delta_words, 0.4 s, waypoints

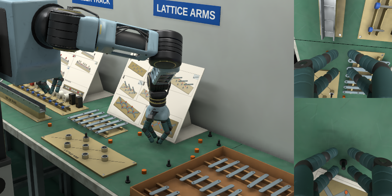R 43 633 1413, 1 100 5, -95 -1 31, 15, tips 19 -16 131, 19 15 131, -19 15 131, -19 -15 132. L -395 531 1664, 10 99 -10, 68 0 73, 14, tips 19 15 131, 19 -15 131, -19 -15 131, -19 15 131. Base. Camera 662, 0 32 95, 100 -1 0

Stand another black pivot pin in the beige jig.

R left 1 down 8 tipaway 0 close 1t500502500i500498500m500498500r500503500 L right 0 open 1t500500500i500500500m500500500r500501500 B500500500
